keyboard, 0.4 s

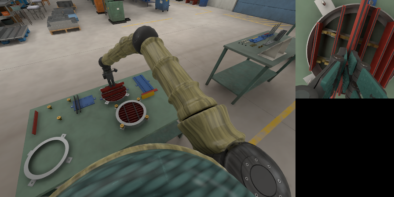R -329 682 755, 0 100 0, 48 0 -88, 5. Base. Camera 777, 0 76 65, 100 0 0

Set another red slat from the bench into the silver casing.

> a5 f12 s2 q1 x5
